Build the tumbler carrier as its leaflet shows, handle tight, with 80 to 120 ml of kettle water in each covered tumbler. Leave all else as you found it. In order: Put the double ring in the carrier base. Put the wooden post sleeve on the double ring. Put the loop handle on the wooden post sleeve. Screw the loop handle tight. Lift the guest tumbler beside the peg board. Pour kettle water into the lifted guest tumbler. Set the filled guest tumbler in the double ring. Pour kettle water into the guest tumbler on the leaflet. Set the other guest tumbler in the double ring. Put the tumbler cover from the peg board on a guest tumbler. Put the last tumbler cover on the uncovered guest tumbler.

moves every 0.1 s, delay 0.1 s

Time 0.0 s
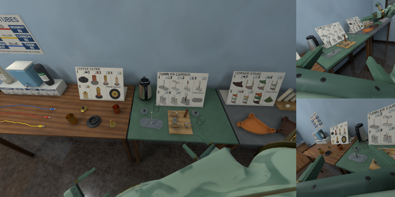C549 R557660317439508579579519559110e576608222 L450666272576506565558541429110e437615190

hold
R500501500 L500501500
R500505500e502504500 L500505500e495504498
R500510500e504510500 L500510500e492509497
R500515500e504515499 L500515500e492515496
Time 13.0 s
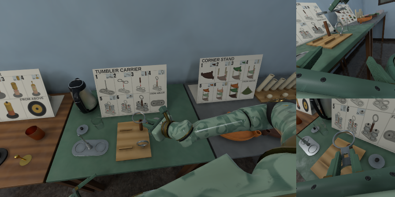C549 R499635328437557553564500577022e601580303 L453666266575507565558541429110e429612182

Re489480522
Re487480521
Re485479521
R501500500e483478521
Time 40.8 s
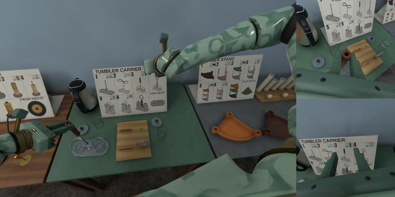C549 R503584371472556578594500533040e585525325 L424613311543558569586499448019e368546219

L500505500
hold
hold
hold
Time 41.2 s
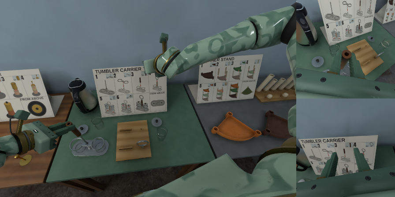C549 R503584371472556578594500533040e585525325 L424615311543558569586498448019e368547220

hold
L500509499
L500519499
L500528500
L500534500
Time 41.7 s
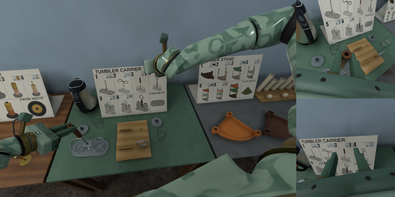C549 R503584371472556578594500533040e585525325 L424619311543558569585498448019e368550220

L500536500
L500533500
L500525500
L499516500
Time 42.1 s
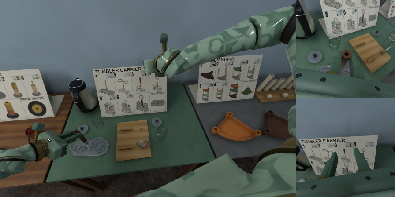C549 R503583372472556578594500534040e585525325 L424634311543558569585498448019e371562221

L499511500
L500509500
hold
hold
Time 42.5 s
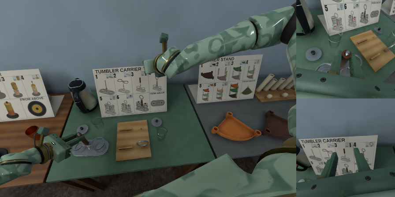C549 R503583372472556578594500533040e585525325 L424639311543558569585498448019e372566221

L499501500499499500531
hold
L500501500500500500500
L501500500
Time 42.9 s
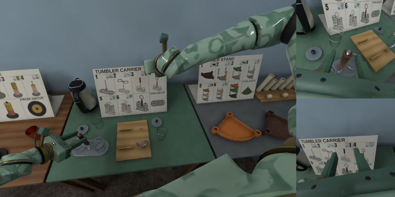C549 R503584371472556578594500533040e585525325 L424640311543558569586498449050e372567221

L500498499
L496494493
L493488487
L491477482499499500500
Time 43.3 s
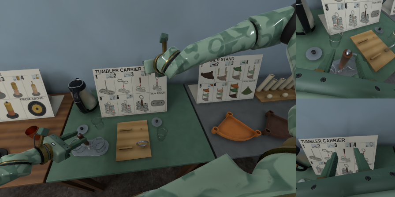C549 R503584371472556578594500533040e585525325 L423639310543558569586498448050e372566220

L493469481497497498500
L504476484490490494500e495487483
L515488488484482491500e501505489
L521497491481479489500
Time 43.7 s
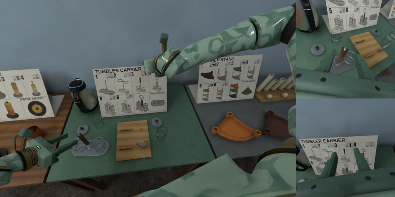C549 R503583372472556578594500534040e585525325 L421629303540561569589492456050e369558212

L522499495482478489500
L524502498482477489500
L525503501483476489500
L527505502484476490500
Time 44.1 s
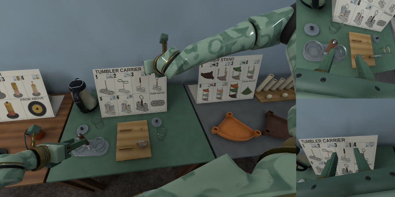C549 R503584372472556578594500533040e585525325 L431629300529574561595469492050e371564215

L528506501484476491500
L530505501484475491500
L532505502484475491500
L533506502484475492500
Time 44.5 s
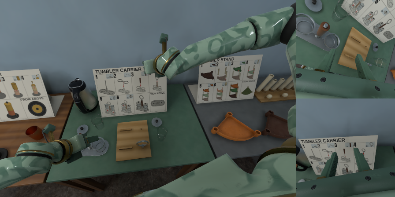C549 R503584372472556578594500533040e585525325 L443631301520584551585459534050e377573228

L534506502484474493500
L536506502485473494500
L538506502485473495500e536510541
L540506502485474495500
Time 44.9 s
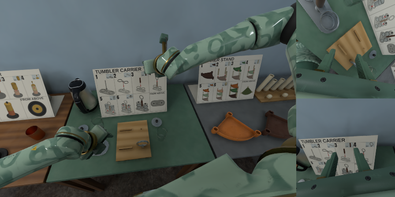C549 R503584372472556578594500533040e585525325 L458634302512593536560465572050e390581245

L541505504485474496500
L544506506485473498500
L545507508486473499500
L544509511487475500500
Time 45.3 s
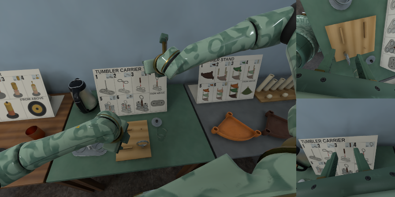C549 R503584372472556578594500533040e585525325 L476637304505598517524482595050e409583262

L540510514489479500500
L530508512492484500500
L520505509495490500500
L509502505498495500500
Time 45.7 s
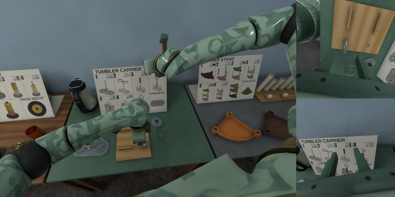C549 R503584371472556578594500533040e585525325 L493641309501600501492499600050e431582272

hold
hold
L500500499
hold
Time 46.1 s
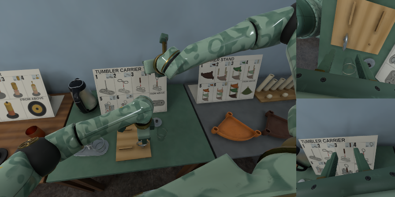C549 R503584372472556578594500533040e585525325 L495641311500600499488501599050e434582273

L499504499
L497510499
L496519498
L495527497501499500500
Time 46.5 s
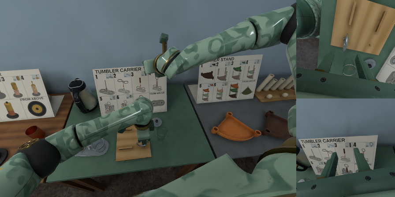C549 R503584372472556578594500533040e585525325 L495644311500600499488501599050e434583272

L496529497
L498526499
L499522500
L499520500
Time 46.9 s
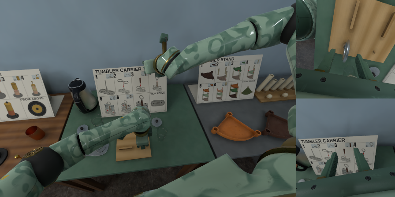C549 R503584372472556578594500533040e585525325 L493655310500600500487500599050e435588268

L499517500
L500515499
L500510499
hold
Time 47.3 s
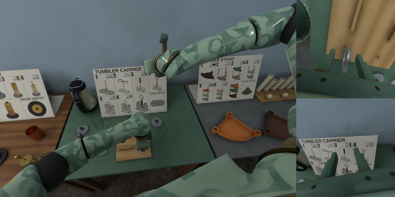C549 R503584372472556578594500533040e585525325 L493663310500600500487500599050e438591266

L500500500
hold
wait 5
L501499500500500501460
L501499500500500501460
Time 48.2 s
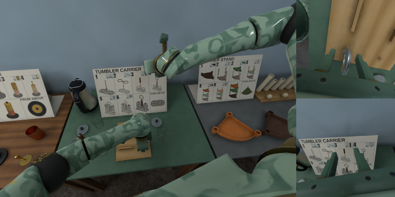C549 R503584372472556578594500533040e585525325 L493664310500600500487500599050e438591266

L500500500500500500462
hold
hold
hold
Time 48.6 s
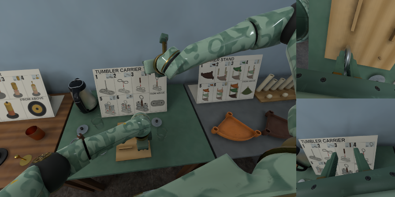C549 R503584372472556578594500533040e585525325 L493664310500600500487500599007e439591266

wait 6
L499490499
L498479499
L491467498500498500500
L482459496500494500500
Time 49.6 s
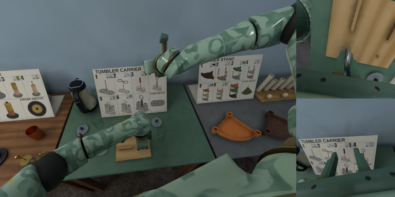C549 R503584372472556578594500534040e585525325 L493660310500600501487499599007e436590267

L473455495500492500500
L468456494499491500500
L466456494499490500500
L465456494499489500500
